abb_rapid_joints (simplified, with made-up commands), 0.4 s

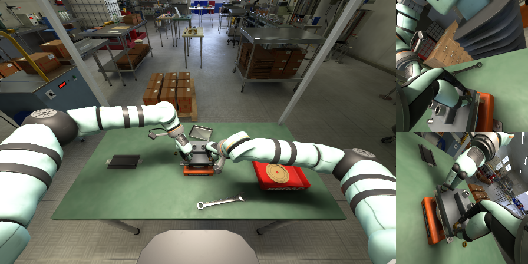R joints 59 48 -65 124 63 -84 79, 418 -54 120, 0 0 -100, 83 55 0, 6, tips 12 27 104, 13 53 105, 6 38 53. L joints 82 43 -85 88 147 -76 -62, 419 50 120, -1 -1 -100, 65 76 -1, 6, tips 15 -27 104, 13 -53 105, 6 -38 52. Torso joints 290. Base. Head 0 42. Camera 119 0 599, 69 0 -73, 0 -100 0
T_ROB_R: MoveAbsJ [59.1,47.6,-64.5,123.9,63.2,-83.7,79.2], v10, fine, tool0;
T_ROB_R: g_MoveTo 6.3;
T_ROB_R: Set_thumb [11.5,26.6,104.4];
T_ROB_R: Set_index [12.7,53.3,105.5];
T_ROB_R: Set_middle [5.6,37.7,52.7];
T_ROB_L: MoveAbsJ [82.2,42.9,-84.9,87.9,147.5,-76.1,-61.8], v10, fine, tool0;
T_ROB_L: g_MoveTo 6.4;
T_ROB_L: Set_thumb [14.7,-26.9,104.3];
T_ROB_L: Set_index [12.7,-53.5,105.4];
T_ROB_L: Set_middle [5.9,-38.3,52.5];
Set_torso [289.8];
Set_base [0.0,0.0,0.0];
Set_head [0.0,42.0];

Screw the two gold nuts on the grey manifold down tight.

T_ROB_R: MoveAbsJ [59.3,47.7,-64.5,124.1,63.6,-84.1,79.5], v10, fine, tool0;
T_ROB_R: g_MoveTo 12.5;
T_ROB_R: Set_thumb [11.4,21.7,104.4];
T_ROB_R: Set_index [12.8,57.5,105.5];
T_ROB_L: MoveAbsJ [82.4,43.0,-84.9,87.9,147.6,-76.3,-61.5], v10, fine, tool0;
T_ROB_L: g_MoveTo 11.7;
T_ROB_L: Set_thumb [15.0,-23.0,104.4];
T_ROB_L: Set_index [12.6,-57.6,105.3];
T_ROB_L: Set_middle [5.9,-37.6,53.3];
